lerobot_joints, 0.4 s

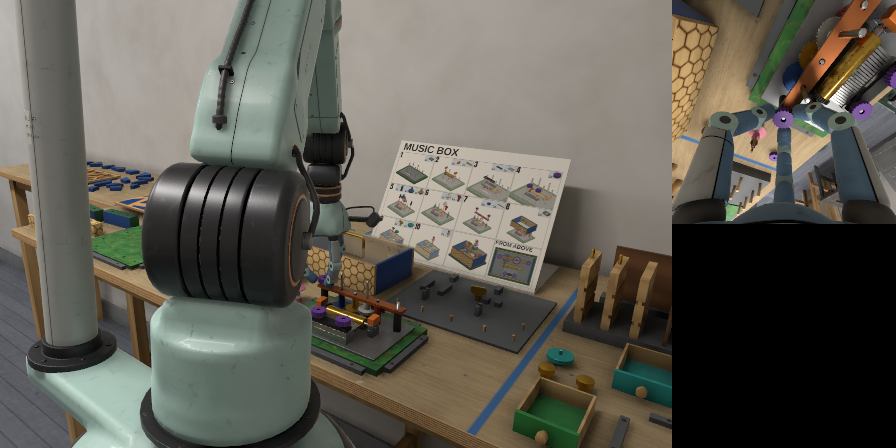R joints -30 34 110 -3 33 -151, 408 239 77, 0 1 -100, -100 -5 0, 24, tips 0 -20 147, 17 10 146, -17 10 146. Torso joints 322. Base. Camera -289 -337 466, 75 59 -30, 62 -78 1
{"j1.pos": -29.9, "j2.pos": 33.5, "j3.pos": 109.8, "j4.pos": -3.1, "j5.pos": 33.2, "j6.pos": -150.7, "grip.pos": 17, "thumb_x.pos": 0.0, "thumb_y.pos": -20.5, "thumb_z.pos": 146.9, "index_x.pos": 17.3, "index_y.pos": 10.0, "index_z.pos": 146.4, "middle_x.pos": -16.8, "middle_y.pos": 10.0, "middle_z.pos": 146.5, "t1.pos": 321.9, "forward.pos": 0.0, "left.pos": 0.0, "turn_left.pos": 0.0}

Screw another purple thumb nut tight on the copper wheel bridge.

{"j1.pos": -30.0, "j2.pos": 33.6, "j3.pos": 109.8, "j4.pos": -3.1, "j5.pos": 33.1, "j6.pos": -133.0, "grip.pos": 5, "thumb_x.pos": 0.0, "thumb_y.pos": -14.3, "thumb_z.pos": 143.9, "index_x.pos": 9.3, "index_y.pos": 5.4, "index_z.pos": 142.9, "middle_x.pos": -8.4, "middle_y.pos": 4.8, "middle_z.pos": 142.9, "t1.pos": 321.9, "forward.pos": 0.0, "left.pos": 0.1, "turn_left.pos": 0.0}
